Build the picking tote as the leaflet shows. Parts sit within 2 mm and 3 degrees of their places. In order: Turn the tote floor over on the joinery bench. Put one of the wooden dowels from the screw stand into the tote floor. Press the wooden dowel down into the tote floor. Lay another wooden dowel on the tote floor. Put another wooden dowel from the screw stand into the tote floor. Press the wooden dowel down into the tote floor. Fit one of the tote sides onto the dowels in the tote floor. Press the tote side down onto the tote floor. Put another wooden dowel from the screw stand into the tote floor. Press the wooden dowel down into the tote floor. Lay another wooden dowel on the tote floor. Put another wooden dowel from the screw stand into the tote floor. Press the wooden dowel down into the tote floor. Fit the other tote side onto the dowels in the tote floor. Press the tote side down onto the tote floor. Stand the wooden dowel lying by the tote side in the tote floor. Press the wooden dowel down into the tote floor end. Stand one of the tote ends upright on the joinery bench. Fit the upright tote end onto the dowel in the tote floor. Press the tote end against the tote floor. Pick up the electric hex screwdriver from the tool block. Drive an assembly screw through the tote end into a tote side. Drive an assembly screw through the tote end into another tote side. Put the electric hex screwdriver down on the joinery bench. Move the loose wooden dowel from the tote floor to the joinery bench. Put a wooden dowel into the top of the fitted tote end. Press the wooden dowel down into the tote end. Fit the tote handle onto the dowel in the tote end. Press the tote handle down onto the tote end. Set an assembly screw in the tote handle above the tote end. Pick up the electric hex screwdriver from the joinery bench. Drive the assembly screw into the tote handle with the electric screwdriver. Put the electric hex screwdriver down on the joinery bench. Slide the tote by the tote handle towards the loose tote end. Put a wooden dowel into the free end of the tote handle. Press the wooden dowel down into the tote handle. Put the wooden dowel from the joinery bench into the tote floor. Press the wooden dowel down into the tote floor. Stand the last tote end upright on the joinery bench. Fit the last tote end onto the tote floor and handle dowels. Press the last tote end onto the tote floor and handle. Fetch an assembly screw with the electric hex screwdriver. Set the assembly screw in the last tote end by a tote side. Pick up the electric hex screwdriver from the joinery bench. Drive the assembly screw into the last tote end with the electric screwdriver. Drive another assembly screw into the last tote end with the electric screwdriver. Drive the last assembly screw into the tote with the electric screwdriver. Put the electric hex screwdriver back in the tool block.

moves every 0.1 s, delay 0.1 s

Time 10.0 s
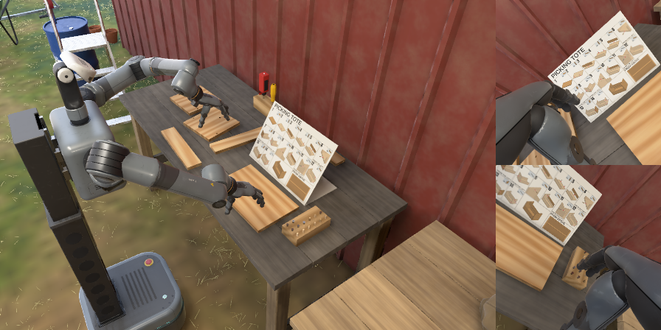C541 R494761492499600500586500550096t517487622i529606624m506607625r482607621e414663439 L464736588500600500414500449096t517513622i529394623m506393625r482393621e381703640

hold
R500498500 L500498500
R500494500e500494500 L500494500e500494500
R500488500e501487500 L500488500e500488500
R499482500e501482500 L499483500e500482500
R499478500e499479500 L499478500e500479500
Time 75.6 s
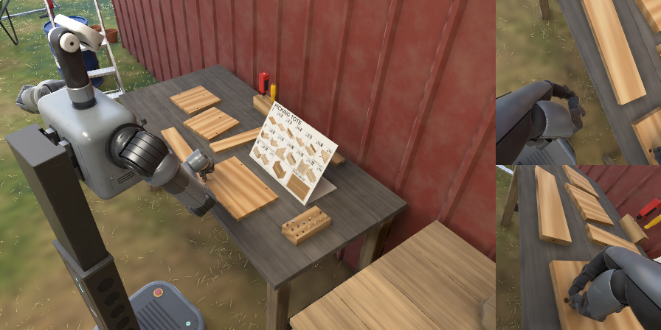C541 R449808580503600501512499599000t516541622i524552623m506545565r487543558e461732472 L397793593575554462526422443000t535422594i529391621m506459565r487463560e299697568

R500495500t500501501i500499501m500499510r500498509
R501492500t500498501i500501501r500498508e506498499
R502494501t501502499i500498499m500500505r500499505e506498501
R503498502t501506498i499494498m500500498r500500499e502498503
R502502502t501507498i499494498r500500497e499499503
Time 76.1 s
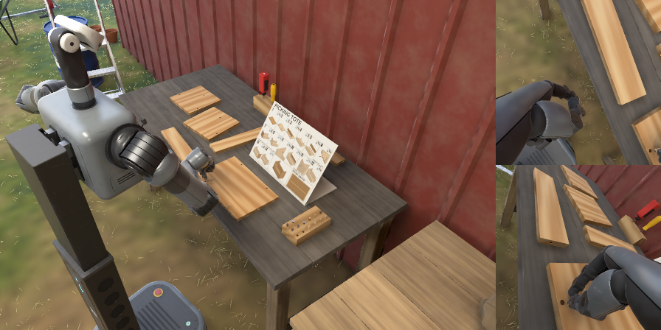C541 R449806581503600501512499599000t516540623i524552624m506544573r487541565e463732472 L397793593575554462526422443000t535422594i529391621m506459565r487463560e299697568

Rt501503499i500497499m500500497r500500497e499500502
Rm500500497r500500497
Rr500501498
Rm500500499
R500496500
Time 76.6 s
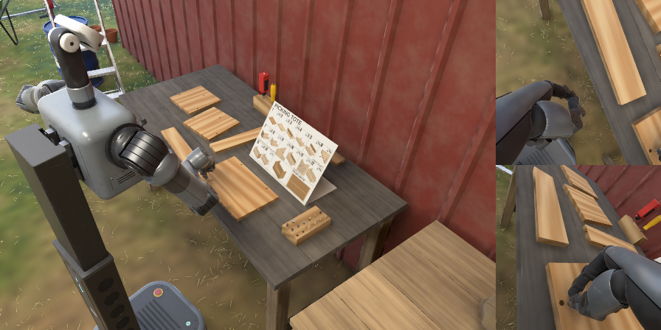C541 R450806581503600501512499599000t516541623i524552624m506544569r487541561e463731472 L397793593575554462526422443000t535422594i529391621m506459565r487463560e299697568

R500492500
R501494500
R502500500
R502504501
R501504501
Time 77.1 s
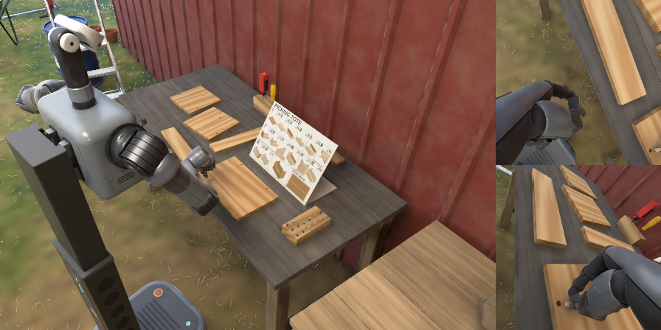C541 R450805581503600501512499599000t516541623i524552624m506544569r487542561e464731472 L397793593575554462526422443000t535422594i529391621m506459565r487463560e299697568

R501504501
R500505500
R500505500
R500505500
R500504500i500498499
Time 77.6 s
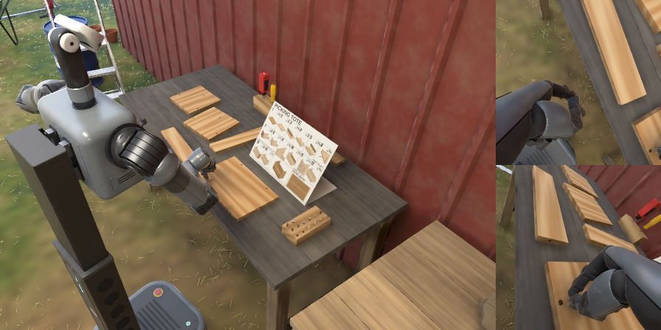C541 R450807582503600501512499599000t516541623i524552624m506544569r487542561e462731473 L397793593575554462526422443000t535422594i529391621m506459565r487463560e299697568

hold
hold
R500495500
R500491500
R502493501
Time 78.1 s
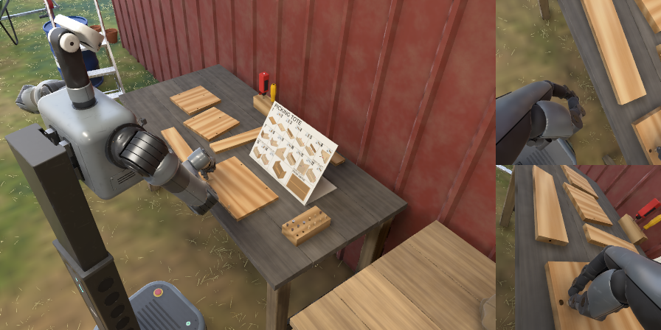C541 R450807582503600501512499599000t516541623i524552624m506544569r487542561e462731473 L397793593575554462526422443000t535422594i529391621m506459565r487463560e299697568

R503498502
R503502502
R501504501
R500505500
R499505500
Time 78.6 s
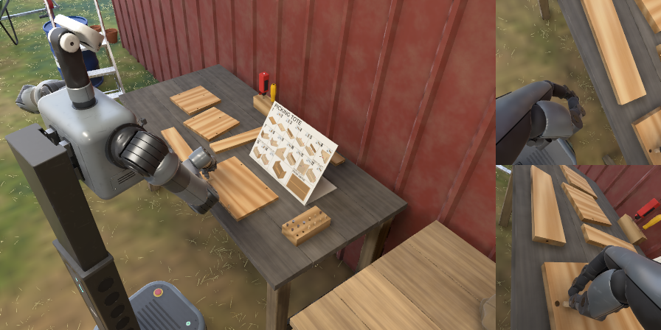C541 R451807582503600501512499599000t516541623i524552624m506544569r487542561e463731474 L397793593575554462526422443000t535422594i529391621m506459565r487463560e299697568

hold
hold
hold
R501496499
R501492499
R502493501
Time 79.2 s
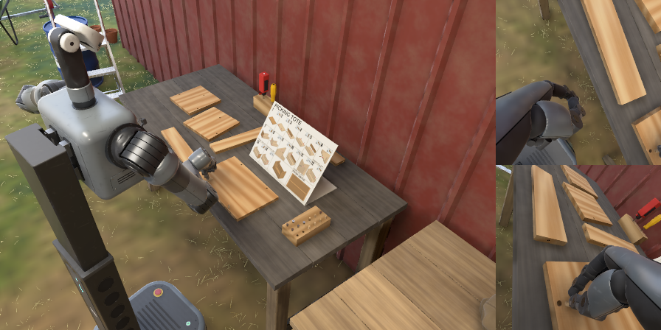C541 R451807582503600501512499599000t516541623i524552624m506544569r487542561e462731474 L397793593575554462526422443000t535422594i529391621m506459565r487463560e299697568

R502498503
R502502502
R500505501
R500505500
R500505500
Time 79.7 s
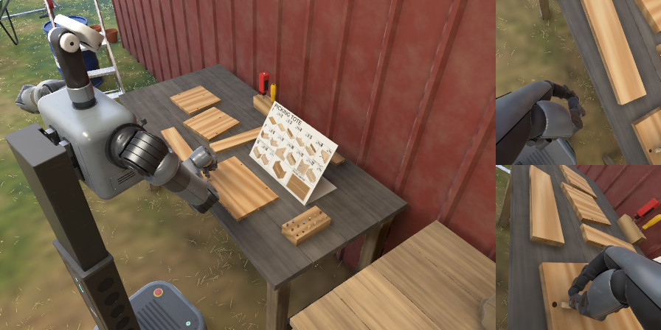C541 R452807583503600501512499599000t516541623i524552624m506544569r487542561e463731474 L397793593575554462526422443000t535422594i529391621m506459565r487463560e299697568

hold
hold
hold
R515494489
R530488478e525495475
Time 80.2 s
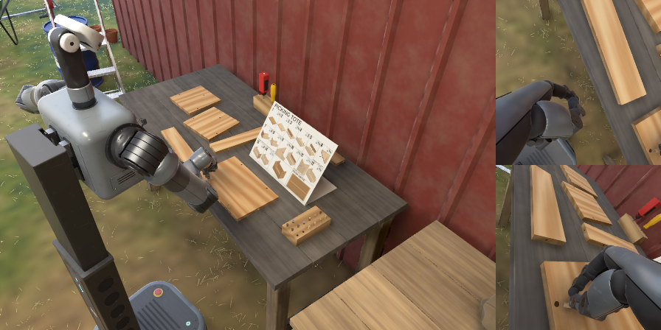C541 R452808583503600501512499599000t516541623i524552624m506544569r487542561e462731475 L397793593575554462526422443000t535422594i529391621m506459565r487463560e299697568

R537486473500501500500e529492471
R536486473e527490472
R535486474
R535486475
R535487475
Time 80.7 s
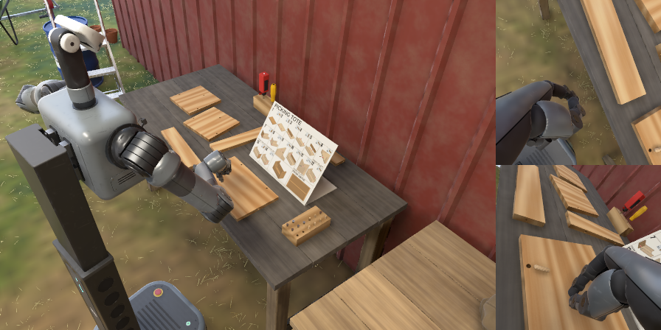C541 R470801570503600501513498599000t516541623i524552624m506544569r487542561e476727460 L397793592575554462526422443000t535422594i529391621m506459565r487463560e299697568

R533487476
R521492485
hold
hold
hold
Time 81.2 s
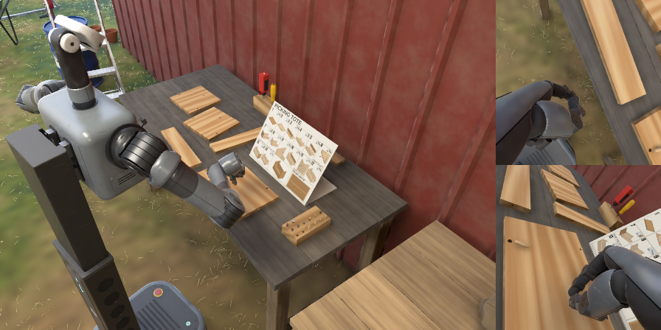C541 R484796560503600501513498599000t516541623i524552624m506544569r487542561e484721451 L397793592575554462527422443000t535422594i529391621m506459565r487463560e299697568

hold
hold
B499500503
B497500513
B494500529
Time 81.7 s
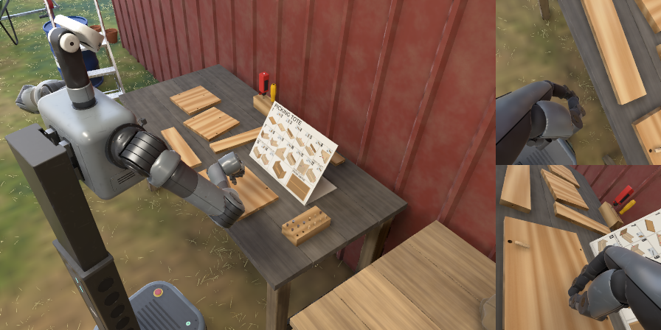C541 R483796561503600501513499599000t516541623i524552624m506544569r487542561e484721451 L396793592575554462527422443000t535422594i529391621m506459565r487463560e297697567

R498499500 L498500500 B490500546
B487499559
R497498500 L497499499 B485499568
R498499500500499500500 L498499499 B484499574
B483499576
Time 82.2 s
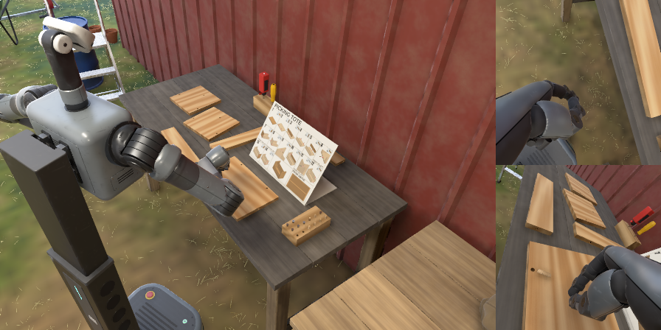C541 R464796573503600501497499600000t516541623i524552624m506544569r487542561e483721464 L373793590580554474536422448000t535422594i529391621m506459565r487463560e281697549

R501500500 L500500500 B483499576
B484499573
B486499567
B488499556
Rt500502499 B490499543
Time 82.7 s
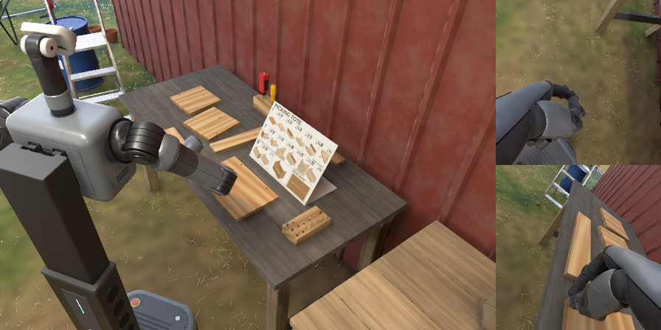C541 R430796584502600502470499595000t516541623i524552624m506544569r487542561e477721485 L338793577584554497548422459000t535422594i529391621m506459565r487463560e260697514

R502501500 L502500501 B493499528
L503500501 B496499512
R503501500500501500500 L503500501
hold
hold
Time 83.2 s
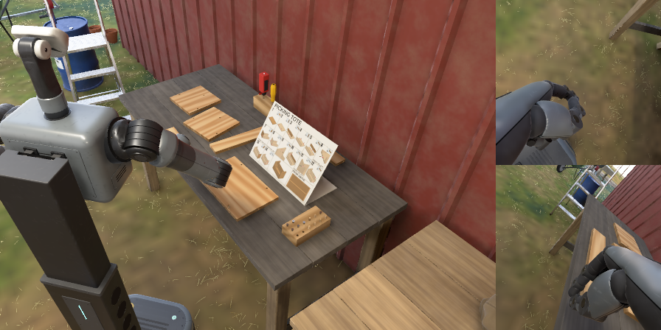C541 R418796586502600502461499592000t516541623i524552624m506544569r487542561e474721492 L327793570584554505552422464000t535422594i529391621m506459565r487463560e255697500

hold
hold
Rt501503500
hold
hold
